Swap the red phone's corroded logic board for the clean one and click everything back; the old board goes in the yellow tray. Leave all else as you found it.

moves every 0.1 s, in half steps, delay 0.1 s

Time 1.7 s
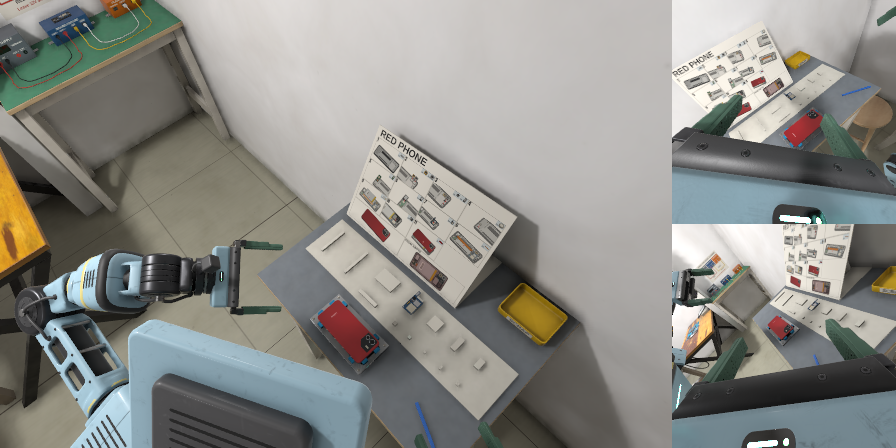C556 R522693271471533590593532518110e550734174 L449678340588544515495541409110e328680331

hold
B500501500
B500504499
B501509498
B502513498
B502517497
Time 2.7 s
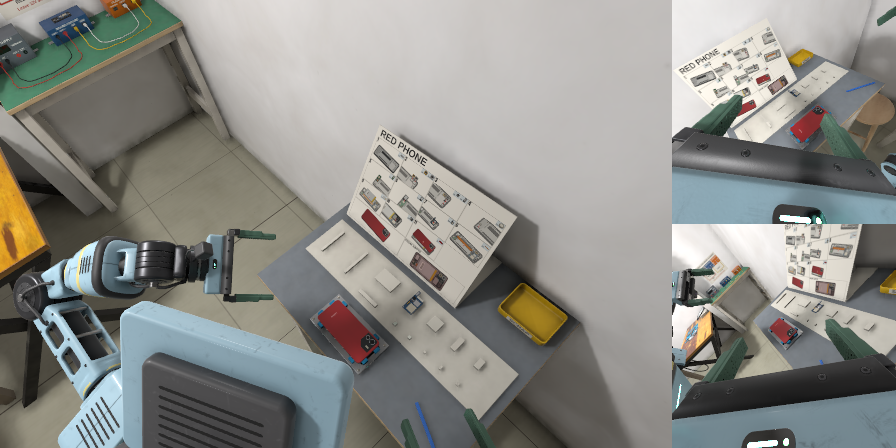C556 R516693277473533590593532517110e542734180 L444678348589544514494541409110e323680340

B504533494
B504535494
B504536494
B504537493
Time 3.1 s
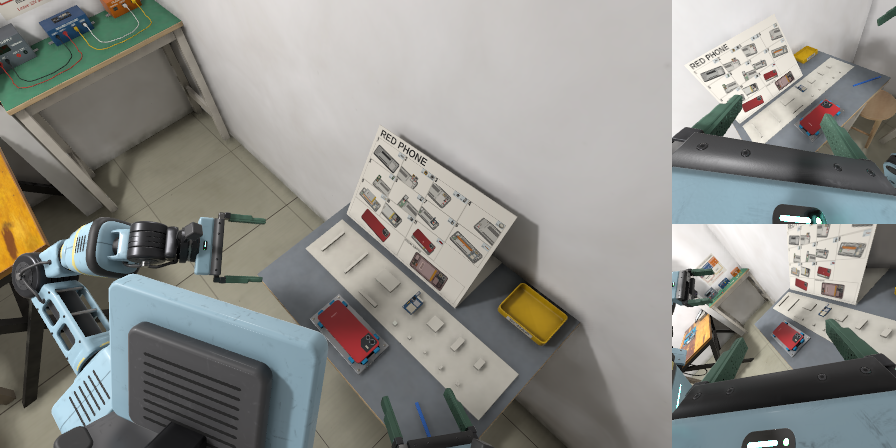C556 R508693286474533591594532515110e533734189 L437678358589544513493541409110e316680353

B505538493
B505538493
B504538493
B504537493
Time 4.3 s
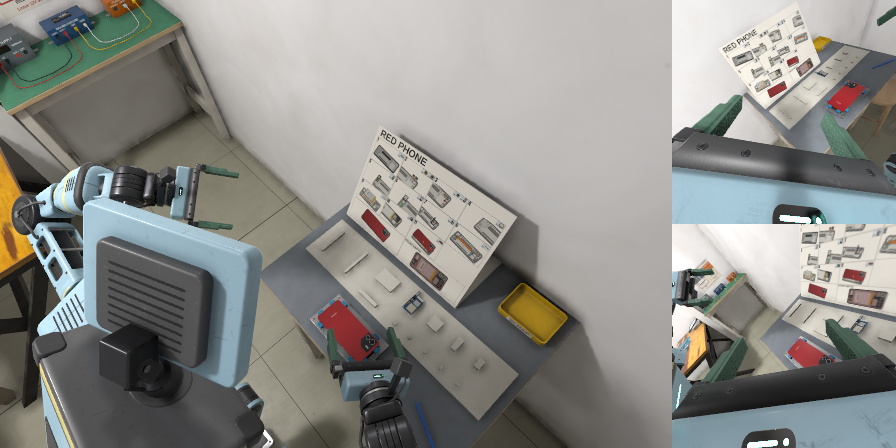C556 R485693316479533592594532510110e504734217 L418678392589544508488541409110e297680392

B501510498
B500506499
hold
hold
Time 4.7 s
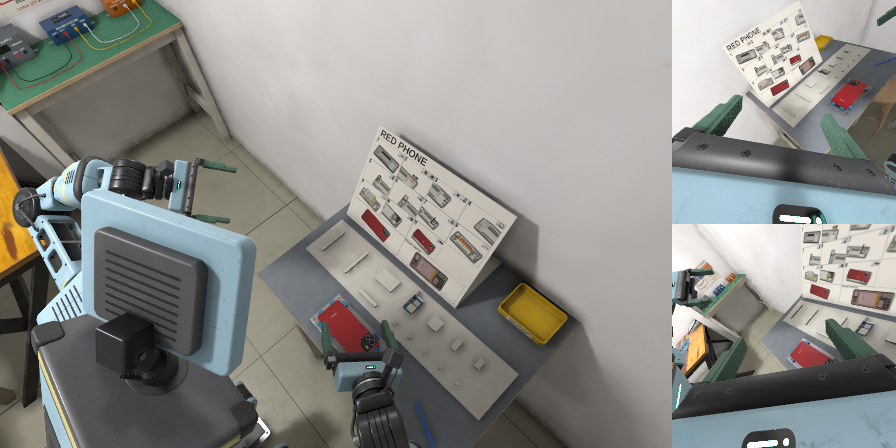C556 R483693319480533592594532509110e501734220 L416678395589544507487541410110e295680397

hold
hold
hold
E496500
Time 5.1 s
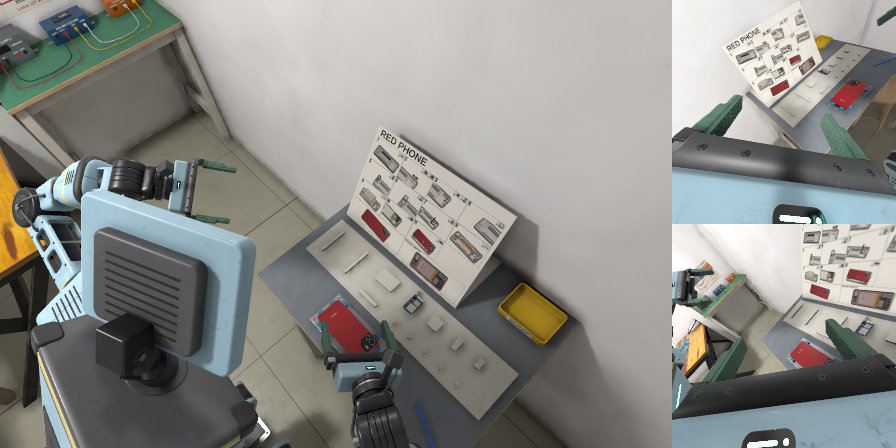C556 R483693319480533592594532509110e501734220 L416678395589544507487541410110e295680396

E476500
E446500
E415500
E396500
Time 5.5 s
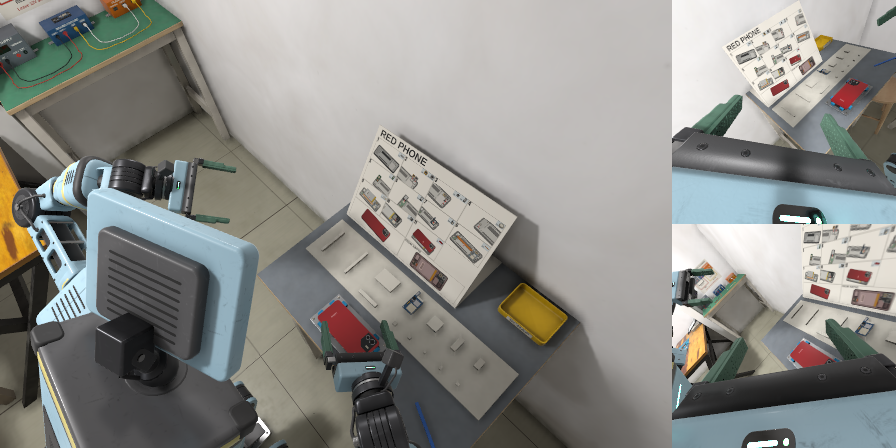C556 R483693319480533592594532509110e501734220 L416678395589544507487541410110e295680396

E396499
E417499
E450500
hold
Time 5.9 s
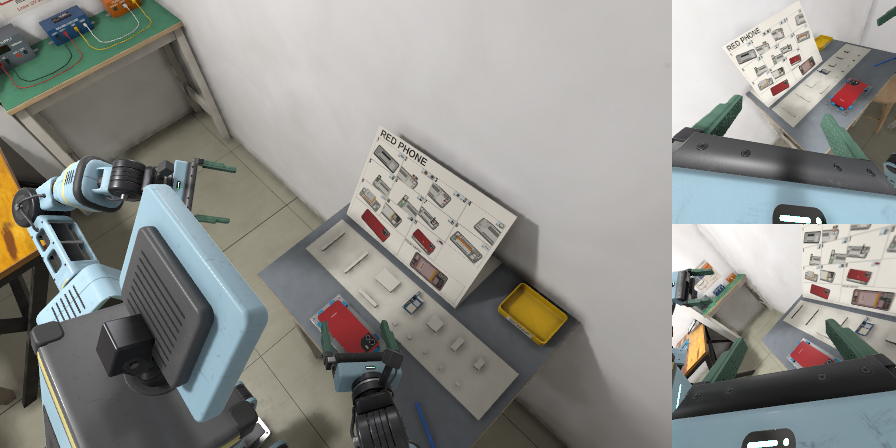C556 R483693319480533592594532509110e501734220 L416678395589544507487541410110e295680396

hold
hold
hold
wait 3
L499502502
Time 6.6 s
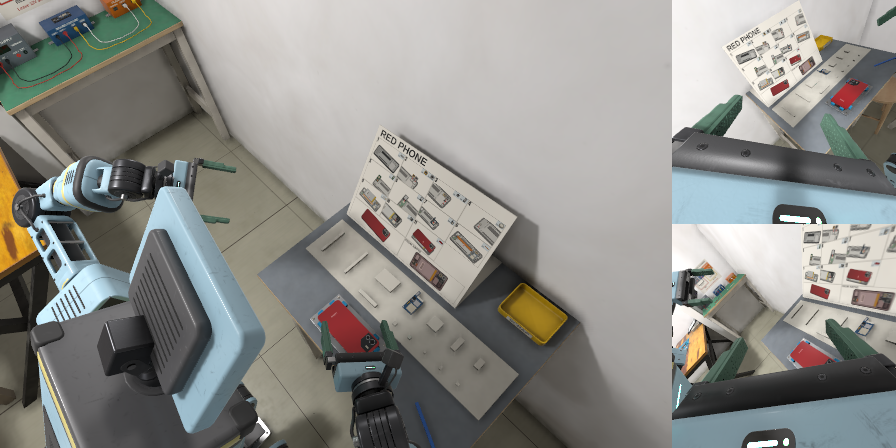C556 R483693319480533592594532509110e501734220 L416678395589544507487541410110e295680396

L497504508497498501500
L498510515493498500500
L496516521491496499500
L497522527488496500500e502536508
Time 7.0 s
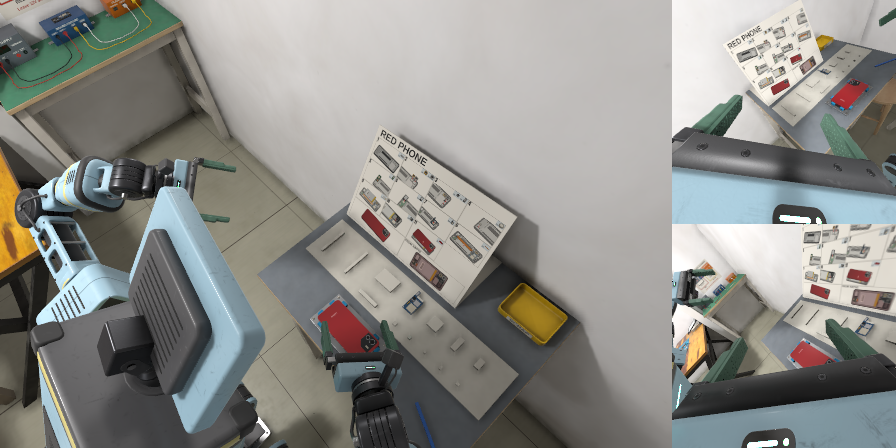C556 R483693319480533592594532509110e501734220 L416679397589544507488538408110e295683397

L498528529487496501500
L502534527485498502500
L507542526482498503500e520558520
L513550520481500504500e528562520
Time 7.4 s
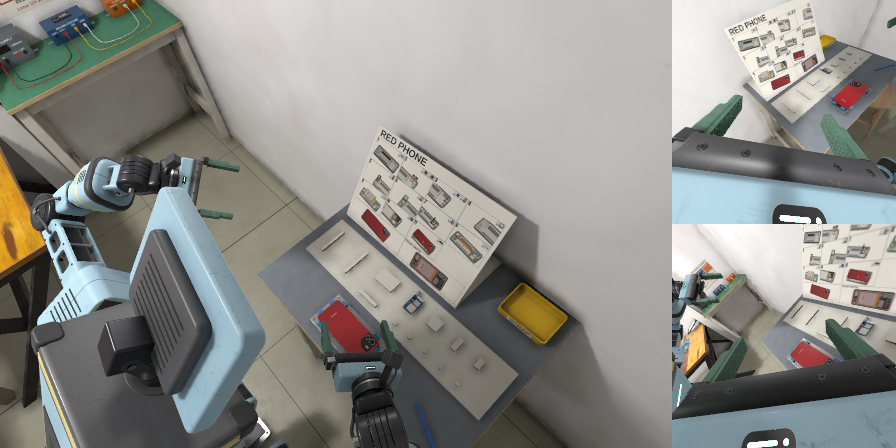C556 R483693319480533592594532509110e501734220 L416686403589546504490527404110e298696401

L523556512480504506500e540566523
L532562501480508509500e551568525
L540562490482510510500
L549566474483514513500
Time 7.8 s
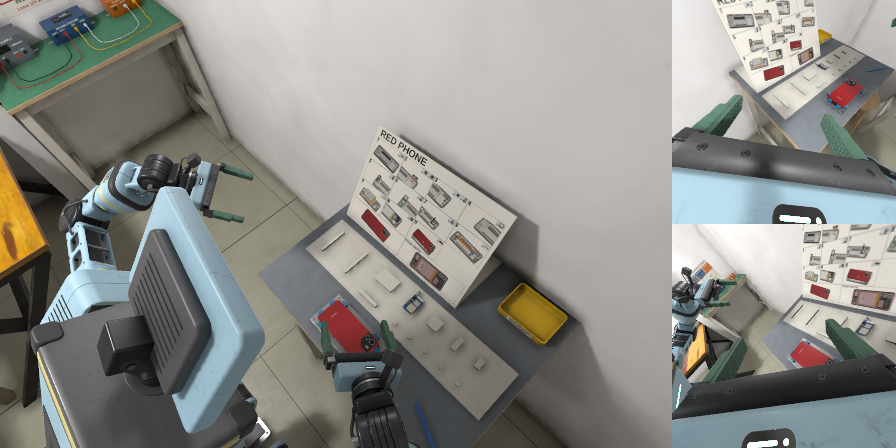C556 R483693319480533592594532509110e501734220 L421697405587549494486514402110e305707405

L557566463485520516500e584554525
L564564448489524517500e590542522
L567560436493524519500e597534519
L566556426496528521500e604524516
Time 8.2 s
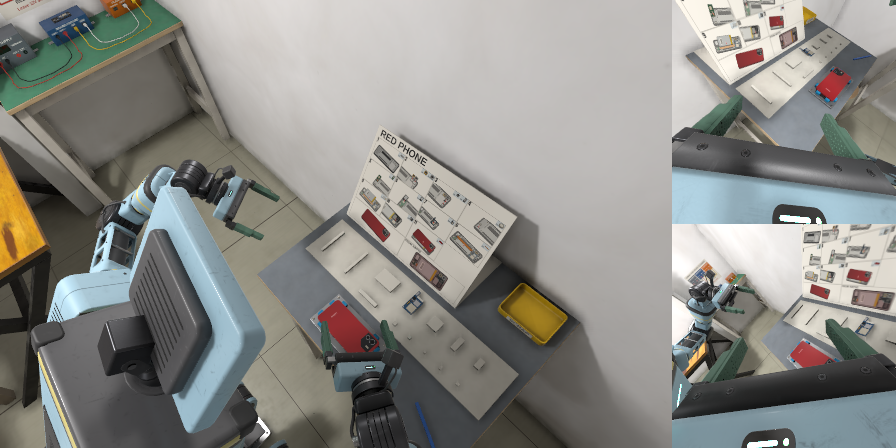C556 R483693319480533592594532509110e501734220 L433711397579557477471500404110e323719410

L560550420503530521500e607514511
L554546416508530521500e606504505
L549544415512530522500e603494501
L541540420515528521500e596484497
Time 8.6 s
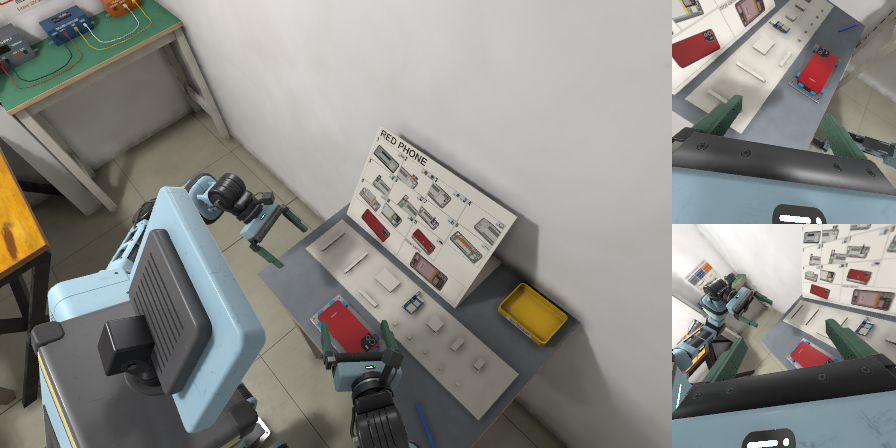C556 R483693319480533592594532509110e501734220 L447723380561569462451495413110e346722413

L534536424518526521500e591480494
L526532433519524519500e582478490
L518530442520522517500e574476488
L514526452519520515500e563474486
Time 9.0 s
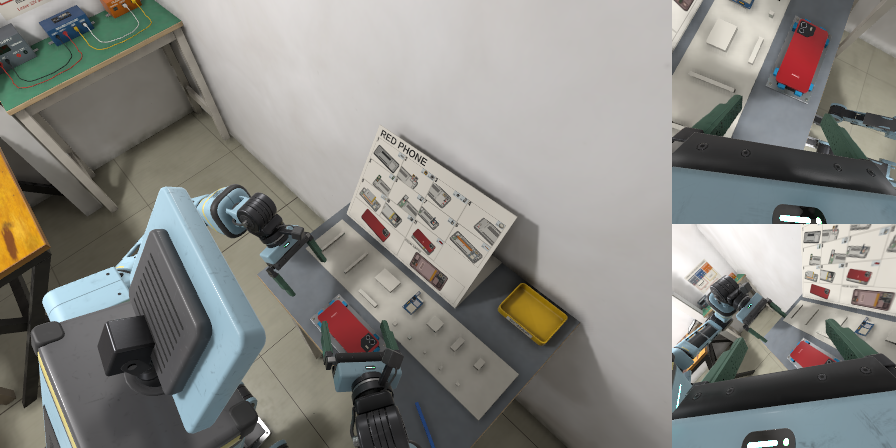C556 R483693319480533592594532509110e501734220 L454731363541582461436496424110e366718411

L510522461518516513500e554476487
L507516471517512511500e544478487
L504514479514510509500e535482489
L504510486510508506500e523486493
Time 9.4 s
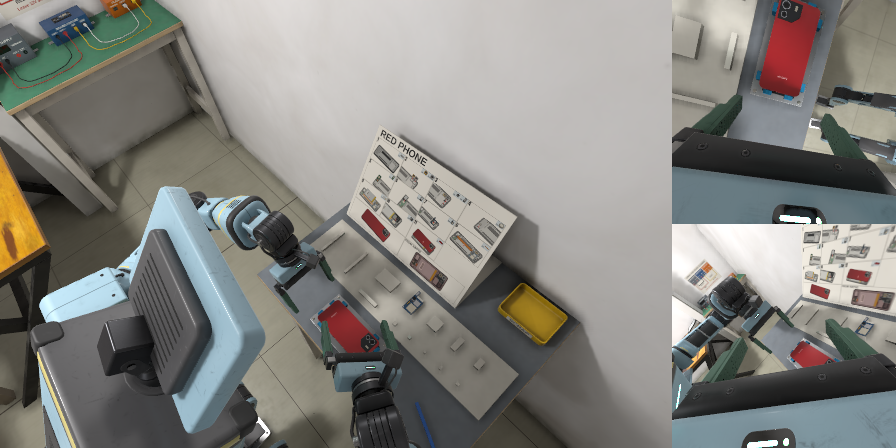C556 R483693319480533592594532509110e501734220 L457736354528591468427499432110e378713408

hold
hold
L500500500
hold
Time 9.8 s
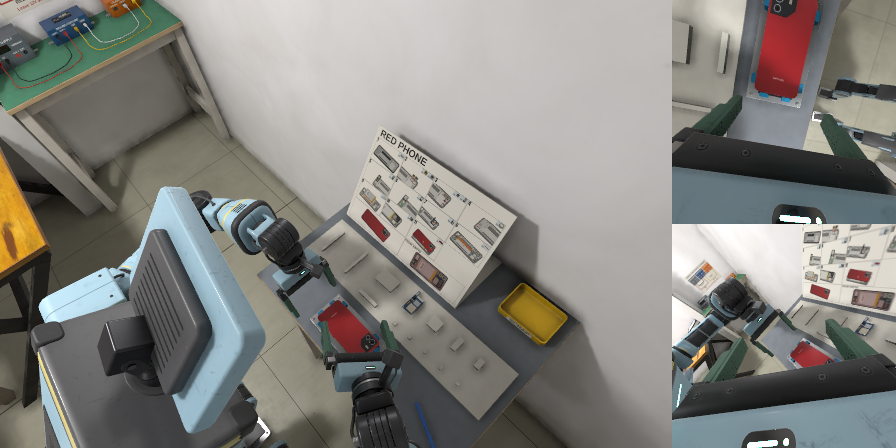C556 R483693319480533592594532509110e501734220 L457738353524593471424500435110e382711407

hold
R509520486489486488460 L500500500501500498460
R515538472477470476460 L500500500501500498460
R516546467475464472460 L500500500500500500460
R514552471473464471465 L500500500499500502460
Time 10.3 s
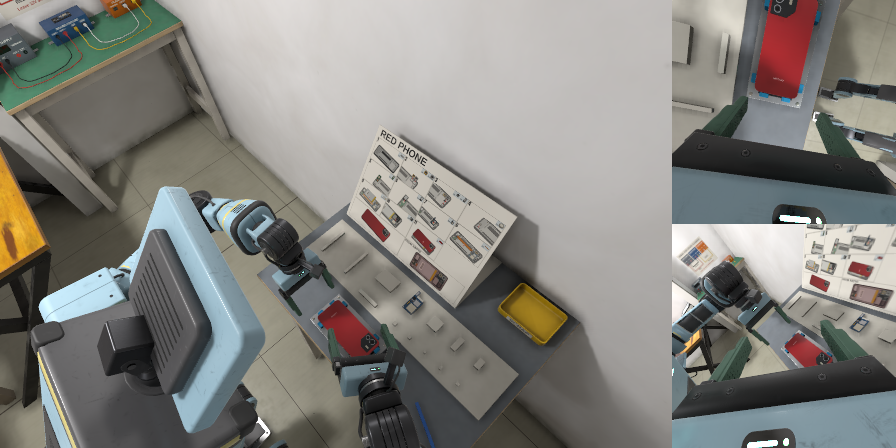C556 R484697316474542587595524517090e502732218 L457738353525593472424500435089e382711407

R513556475473466471500 L500500500500500500460
R511558479473466471500 L500500500500500500460
R507558481472464470500 L500500500500500500460
R505560484472464470500 L500500500500500500469
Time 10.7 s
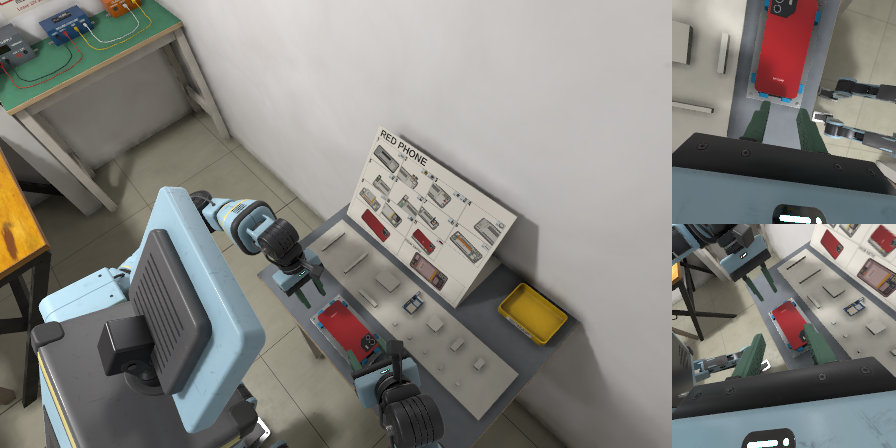C556 R487709310464564568592509539055e504728219 L457738353525593472424500435031e382711407

R505562489473466471500
R504562490474468474500e511478516
R502554494480476480500e507482504
R500544496489488488500
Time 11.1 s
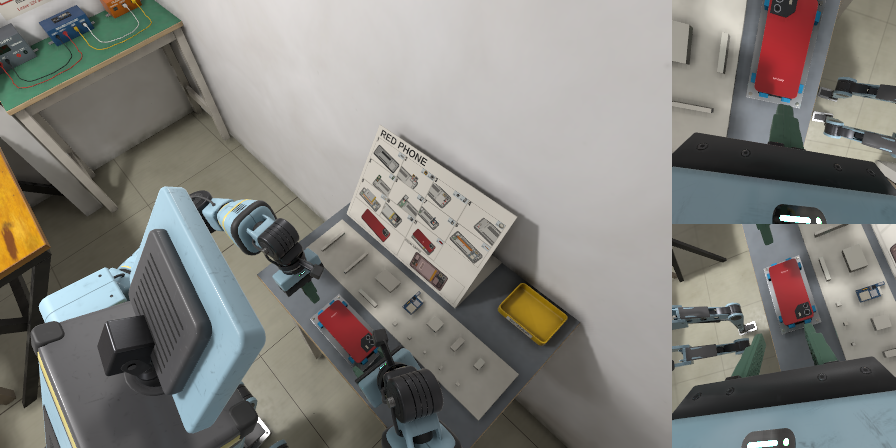C556 R488722308465583544579501561055e506725224 L457738353525593472424500435000e382711407

R499526497496496495500
L500500500
hold
hold
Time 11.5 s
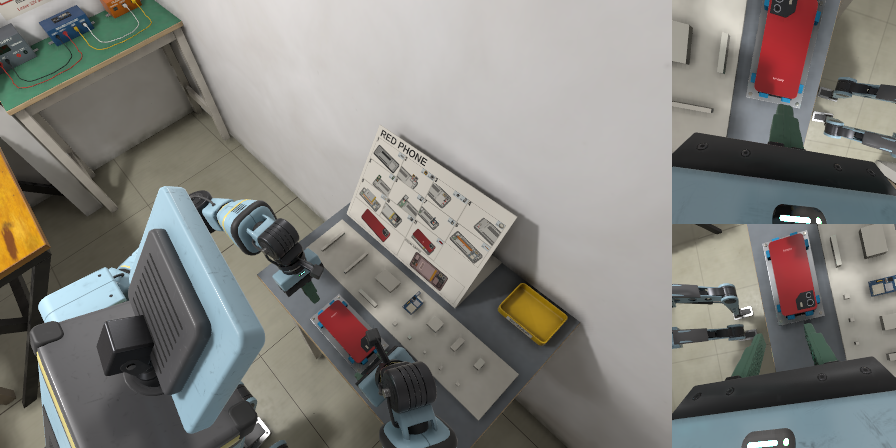C556 R488728307468587538576500565055e506725224 L457738353525593472424500435000e382711407

L508520503
L516542505
L517548506
L513542506
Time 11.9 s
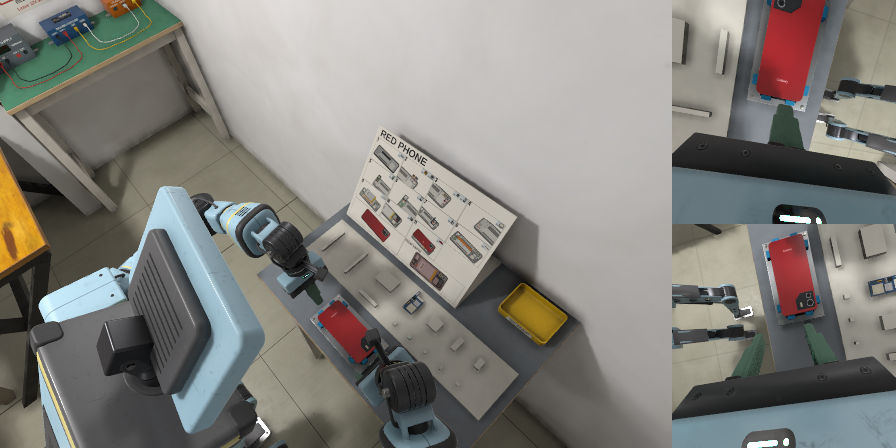C556 R488728307468587538576500565055e506725224 L460745354524593472424500435000e382714406

L508530503
L503524502
L502516501
L503512499
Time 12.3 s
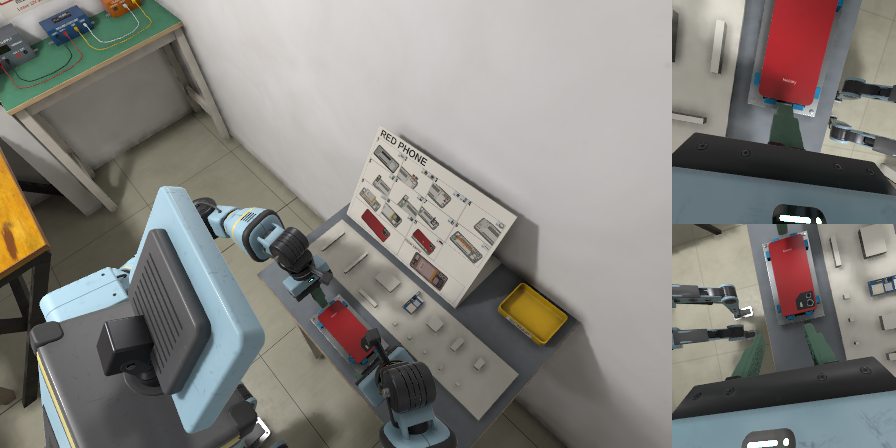C556 R488728307468587538576500565055e506725224 L461750354524593472424500435000e382717406

L506508494
L509504489
L507504493
L504506493
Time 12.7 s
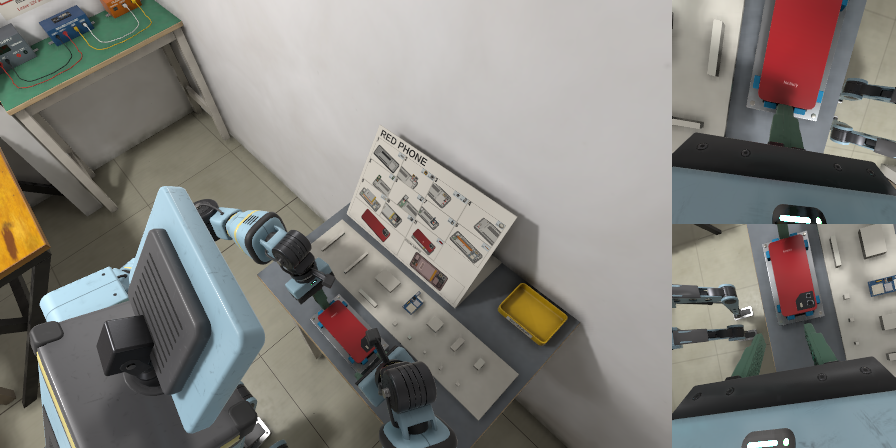C556 R488728307468587538576500565055e506725224 L462751353524593472425500434000e383718405

L507504488
L511504483
L515504481498502499500
L518504476499502497500
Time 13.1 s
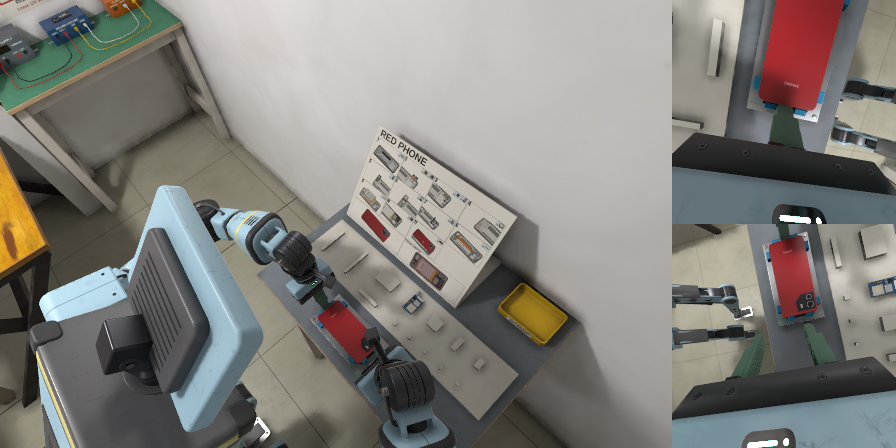C556 R488728307468587538576500565055e506725224 L462752353524593473425500434000e384718405

L518504476504502490500
R504502498 L518504476508502484500
L518506476509502478500
L518506476509502478500
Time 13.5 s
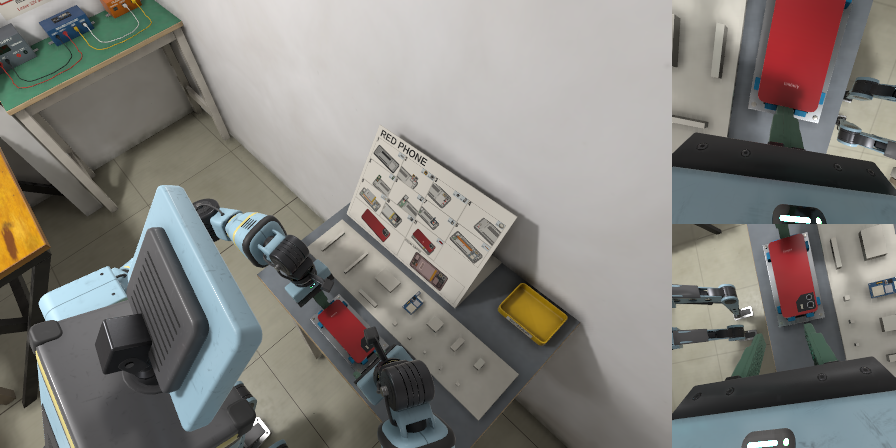C556 R488728308468587538576500565055e506725224 L462751353529594479425509435000e384717405

hold
L518506476498504492500
hold
hold
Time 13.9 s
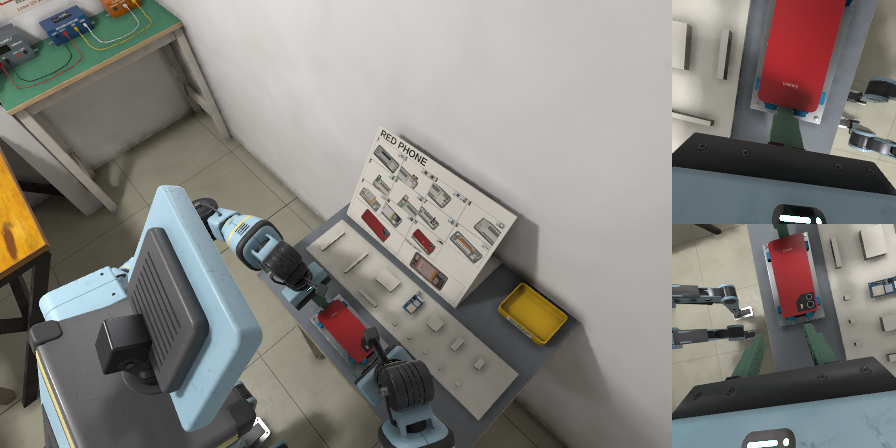C556 R488728307468587538576500565055e506725224 L462751353535593485425517436000e383717405

L509504486487502501500
L497502498481502512500
L493500503481502514500
L491494506484500514500
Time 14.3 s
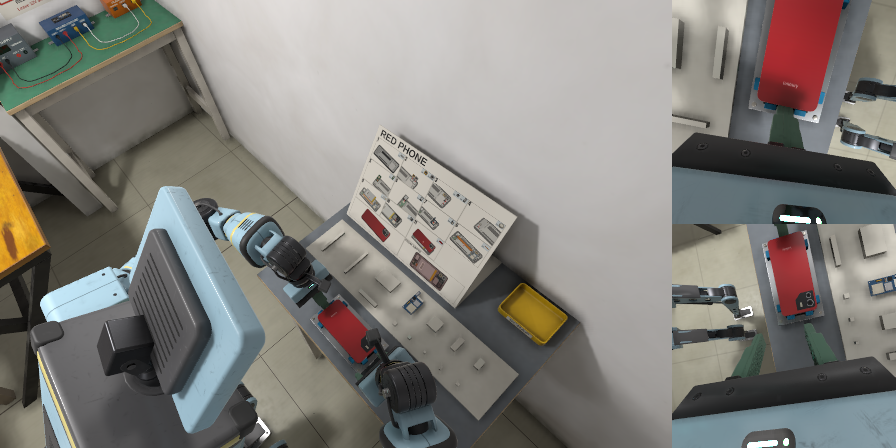C556 R489728307468587538576500565055e506725224 L462751353529593477424507435000e382717406

L493480507490500508500
L499468502
L515462484497500498500
L532464461493500496540
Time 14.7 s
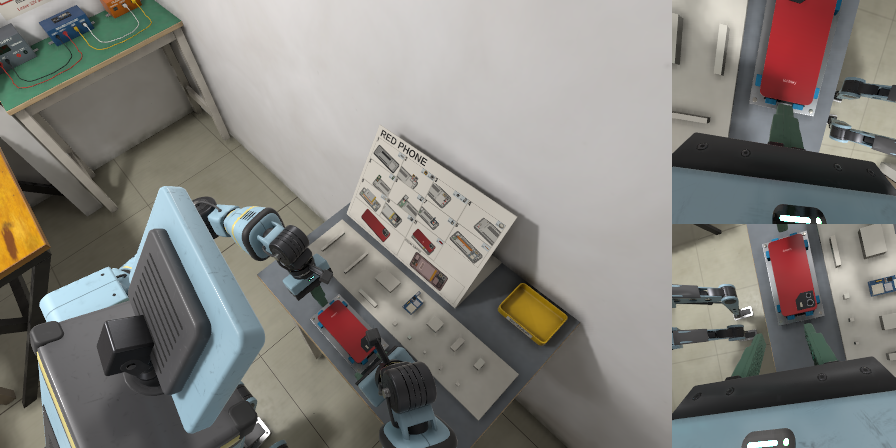C556 R488728307468587538576500565055e506725224 L461746354525593471424500435000e382716406

L553476439489500491540
L564488425489500488540
L559502429489500491540
L546510446493500493540
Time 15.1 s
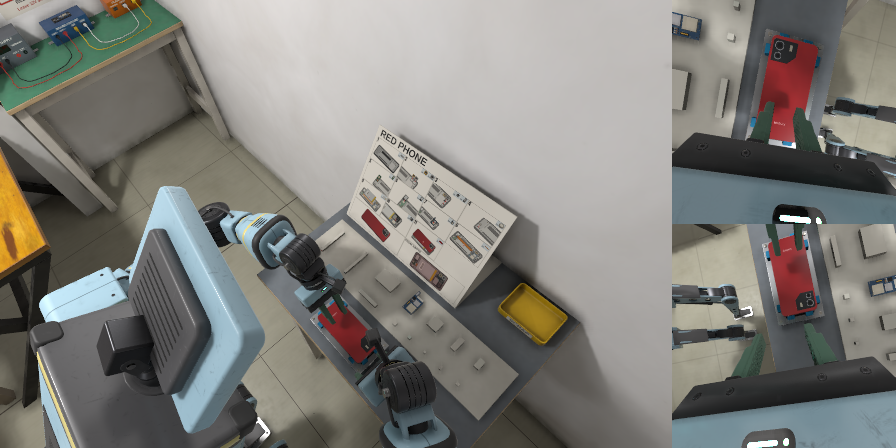C556 R488728307468587538576500565055e506725224 L473742340530588464424500435035e392716400

L525510471496500495540
L508504491497500498535
hold
hold
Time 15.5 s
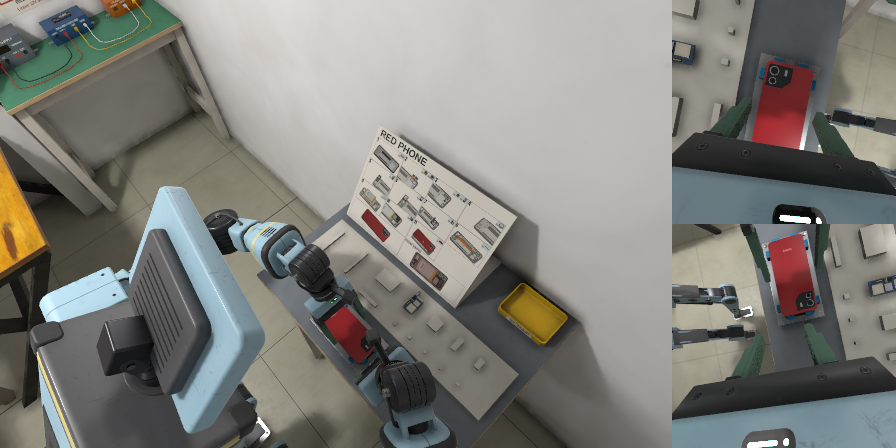C556 R488728307468587538576500565055e506725224 L478744335532587462424499435091e397718396

L500508500501498498500
L501518498
L499520497
L500516500
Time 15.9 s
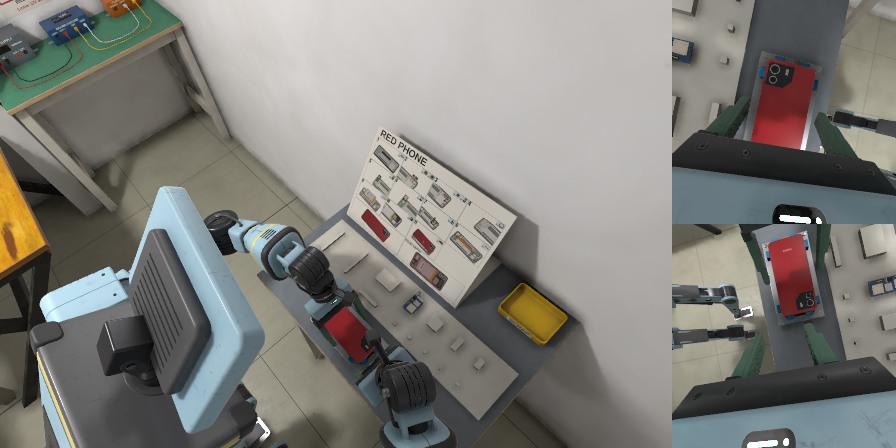C556 R488728307468587538576500565055e506725224 L478746335533586462424500435092e397719396

L500512500
L500510500
hold
hold
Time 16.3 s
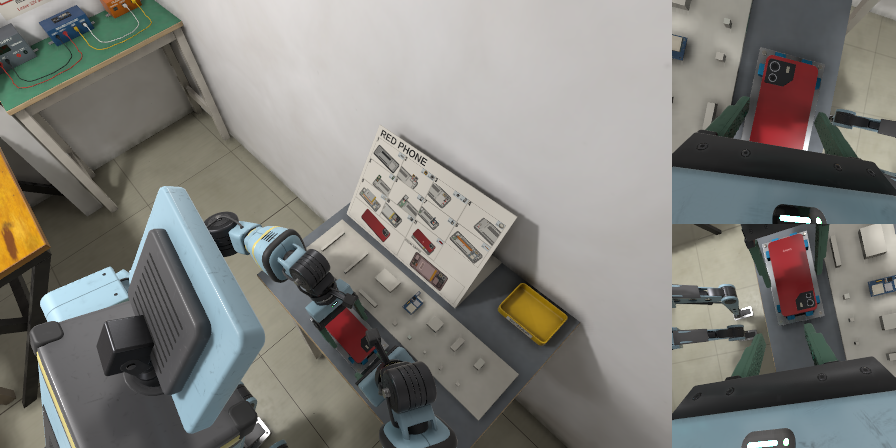C556 R488728307468587538576500565055e506725224 L478748334533586462424500435092e396720395

hold
L500500500500500500460
L500500500502500501460
L500500500502500501460
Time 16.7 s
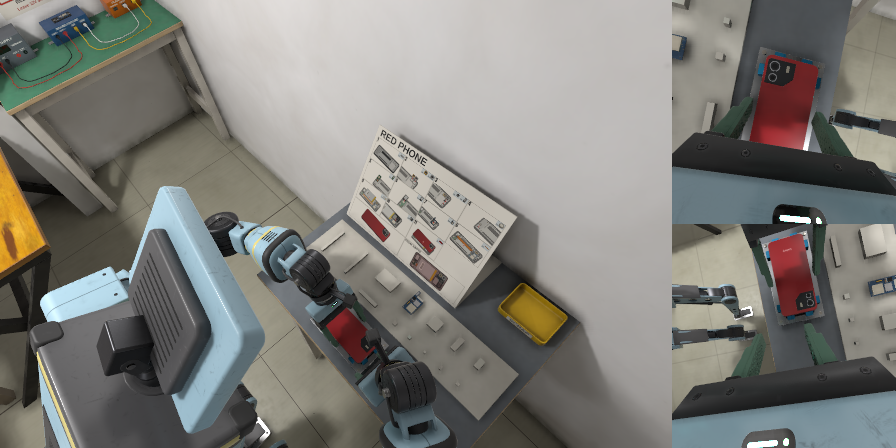C556 R488728307468587538576500565055e506725224 L478749335533587462424500435076e396720395

L500500500500500500490
L500500500500500500490
L500500500500500500490
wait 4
L500486500
L499474502
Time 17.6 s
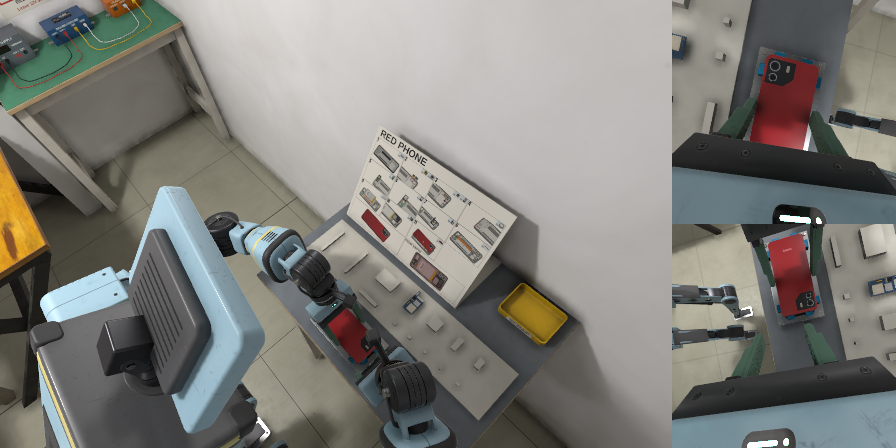C556 R488728307468587538576500565055e506725224 L478749335533587463424500435074e397720395

L501462510
L499458523
L499466554
L499480584
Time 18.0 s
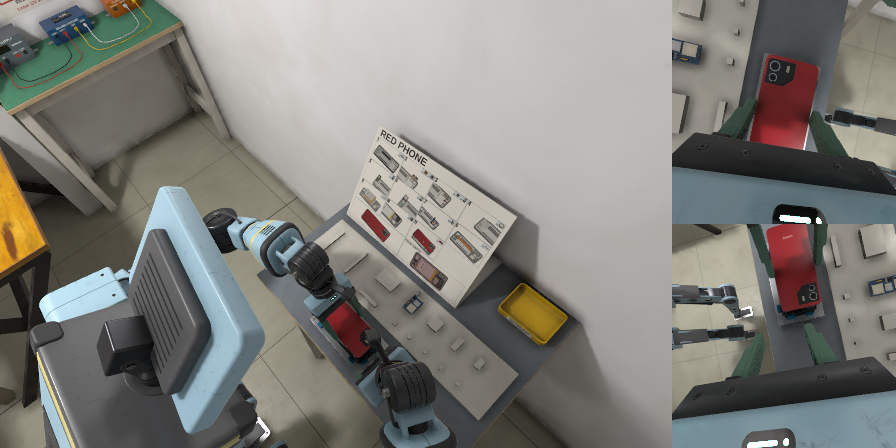C556 R488728307468587538576500565055e506725224 L478741337533587463424501435074e397716396

L498490596
L499494599
L499498599
L498500600
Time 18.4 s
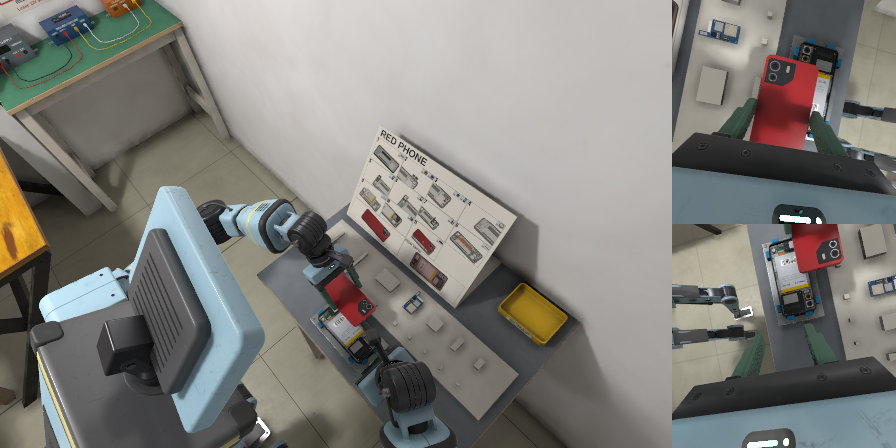C556 R488728307468587538576500565055e506725224 L477738356533587462424500435074e390714402

L499502599
L499504599
L499510594
L499516587
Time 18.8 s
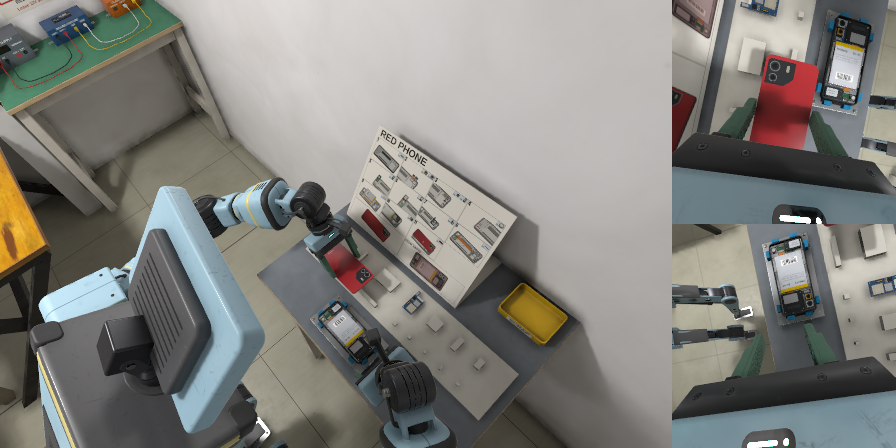C556 R488728307468587538576500565055e506725224 L477738378533587462424500435074e385713405

L500526564
L499536539
L498536518
L501528506
